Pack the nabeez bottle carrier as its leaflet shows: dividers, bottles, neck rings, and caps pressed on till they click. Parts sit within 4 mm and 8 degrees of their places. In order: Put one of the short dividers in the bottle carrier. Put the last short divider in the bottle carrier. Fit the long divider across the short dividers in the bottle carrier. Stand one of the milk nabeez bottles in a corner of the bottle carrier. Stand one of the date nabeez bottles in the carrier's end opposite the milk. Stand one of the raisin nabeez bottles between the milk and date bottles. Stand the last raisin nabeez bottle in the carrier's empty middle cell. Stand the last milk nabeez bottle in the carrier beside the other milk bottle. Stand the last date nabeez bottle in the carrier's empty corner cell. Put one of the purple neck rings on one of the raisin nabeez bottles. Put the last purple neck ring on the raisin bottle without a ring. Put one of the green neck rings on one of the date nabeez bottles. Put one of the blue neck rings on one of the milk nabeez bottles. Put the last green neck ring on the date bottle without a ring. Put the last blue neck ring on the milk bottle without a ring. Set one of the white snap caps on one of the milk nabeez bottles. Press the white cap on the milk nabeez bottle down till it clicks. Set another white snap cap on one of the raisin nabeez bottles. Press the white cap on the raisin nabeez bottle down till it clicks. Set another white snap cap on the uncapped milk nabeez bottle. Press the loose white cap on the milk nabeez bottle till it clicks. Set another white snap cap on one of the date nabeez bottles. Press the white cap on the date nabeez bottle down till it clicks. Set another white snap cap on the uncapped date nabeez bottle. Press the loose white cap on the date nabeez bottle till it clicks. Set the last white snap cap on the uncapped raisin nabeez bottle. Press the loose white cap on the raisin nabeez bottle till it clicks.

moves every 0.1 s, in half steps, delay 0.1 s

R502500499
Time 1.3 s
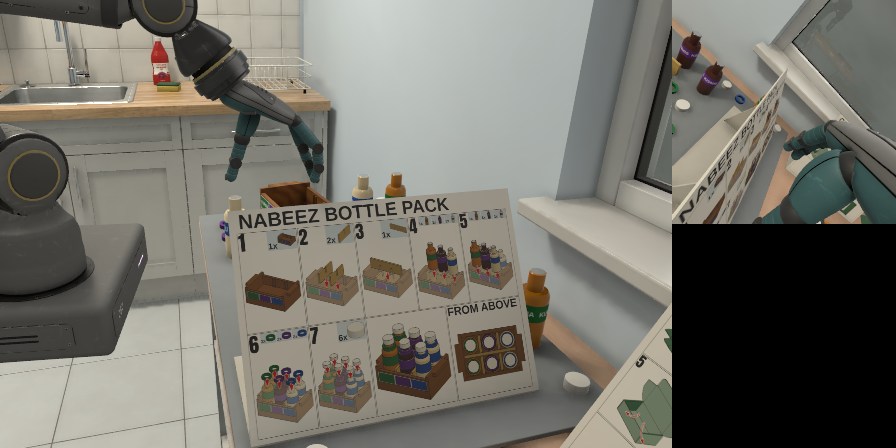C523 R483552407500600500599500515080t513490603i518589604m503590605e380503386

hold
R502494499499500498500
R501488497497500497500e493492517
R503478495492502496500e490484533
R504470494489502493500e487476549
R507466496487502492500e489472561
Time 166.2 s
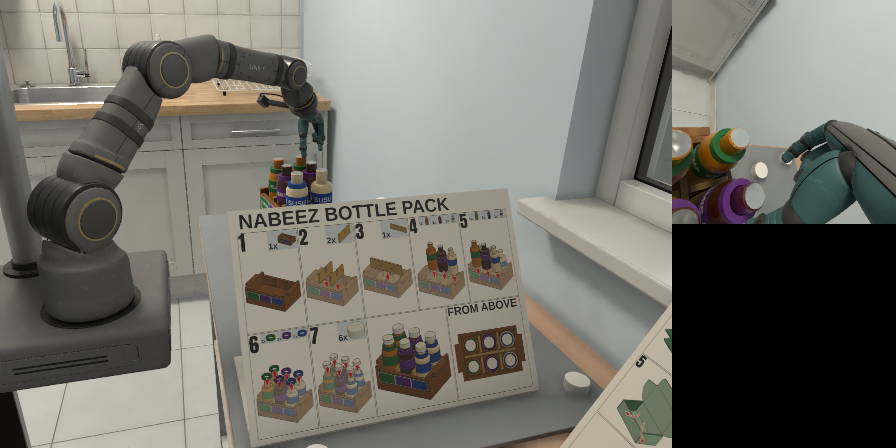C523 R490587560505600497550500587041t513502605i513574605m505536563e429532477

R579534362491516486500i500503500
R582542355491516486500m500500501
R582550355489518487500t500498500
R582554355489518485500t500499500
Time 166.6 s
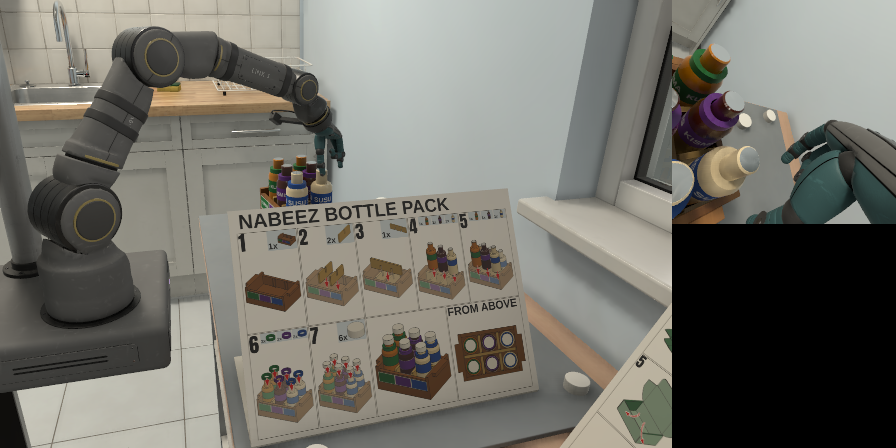C523 R502592539512599492557500582039t513504605i513575605m506536563e429526469

R581556357489518485500
R583556357489518485500
R583556357487518487500
R583556357487518487500
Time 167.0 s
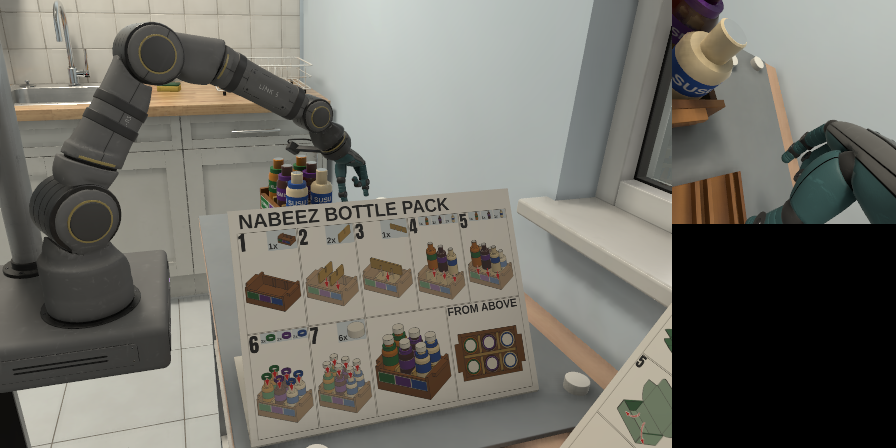C523 R515601516519597485565499576040t513503605i513575605m505536563e431524463

R583556357487518487500
R583556357487518487500
R583556357487518487500
R580556360487518487500
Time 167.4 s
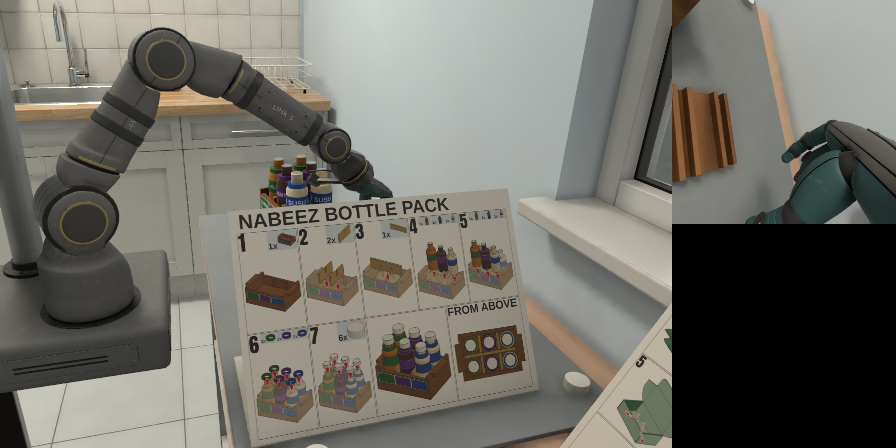C523 R528610494523594476572500570040t513503605i513575605m505536563e436526460

R572554375488516489500
R562550395491512491500
R559538424494508494500
R563526448
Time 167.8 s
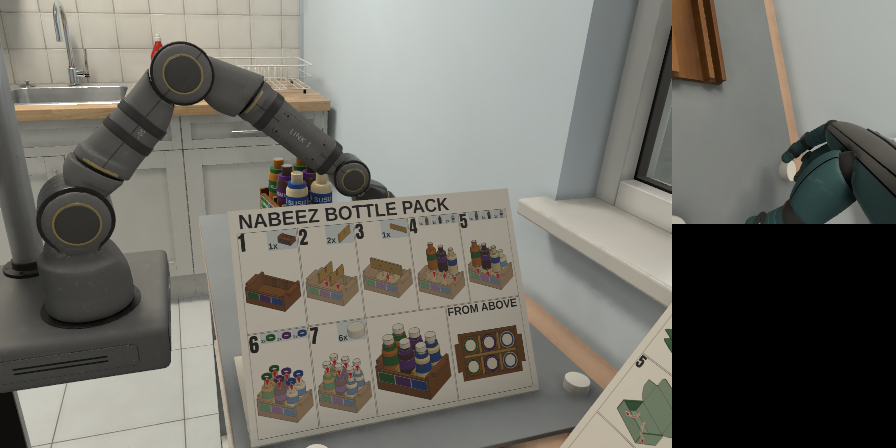C523 R540618474526591469577500564040t513503605i513575605m505536563e444530456

R568516463
R572508470
R574504469
R574502469
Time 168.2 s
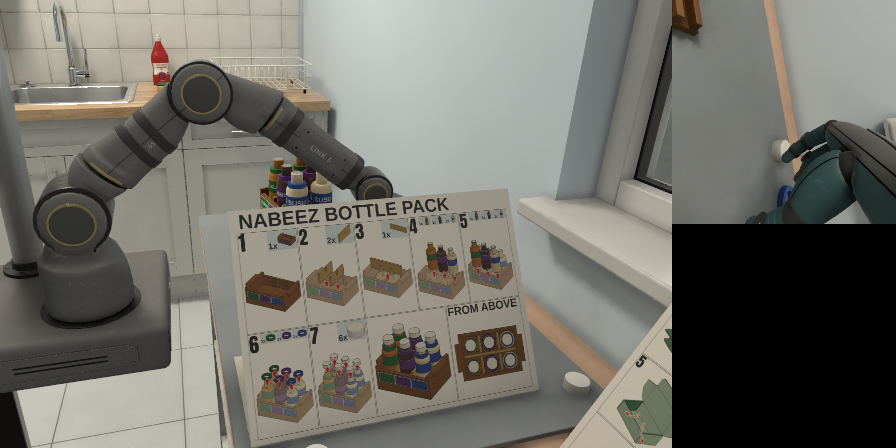C523 R550621468526591467578500563040t513503605i513575605m505536563e452536453

R574502469
R574502469
R575502471e542568488
R575504471
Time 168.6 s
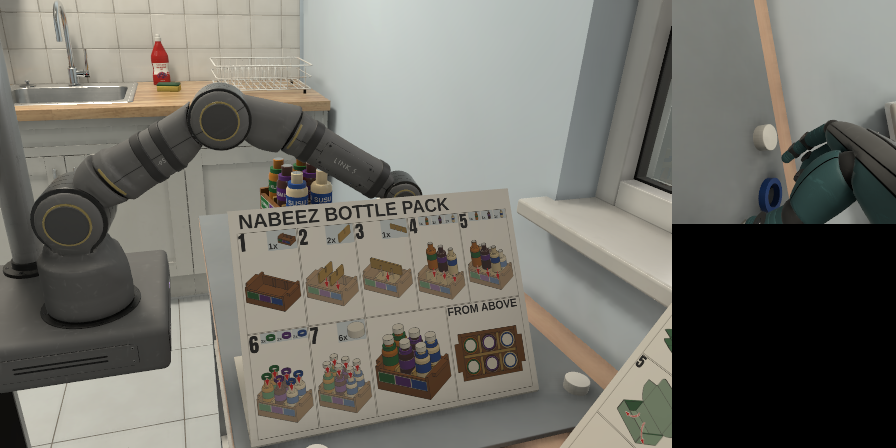C523 R562621463526591467578500563040t513503605i513575605m505536563e459544449

R575506471
R571510472
R552522479
R532534487
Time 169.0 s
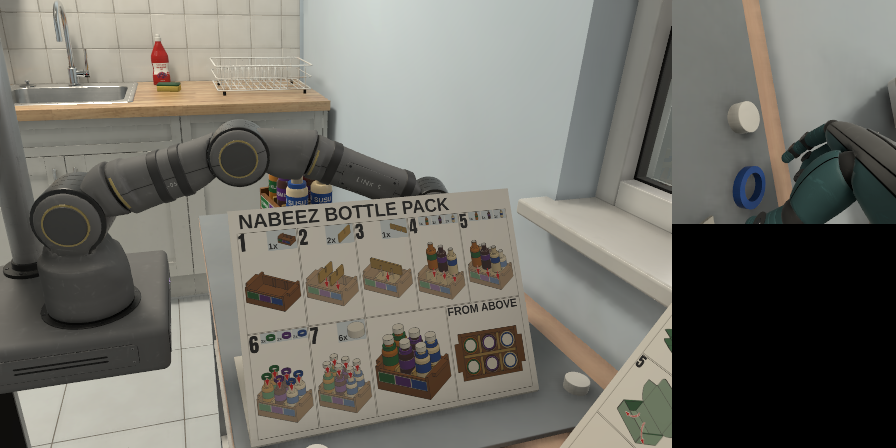C523 R573622459526591467578500563040t513503605i513575605m505536563e466557447

R515530493
hold
R502506499
hold
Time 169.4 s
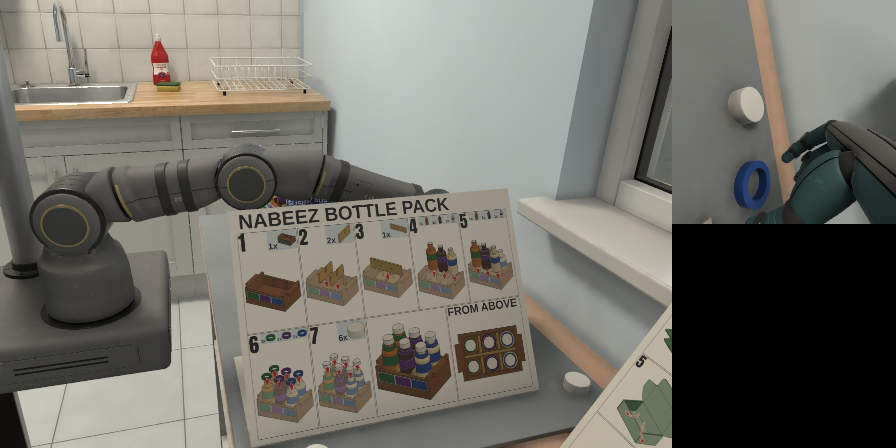C523 R576627457526591468578500563040t513503605i513575605m505536563e469567446

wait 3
R498500501
hold
hold
R500498500
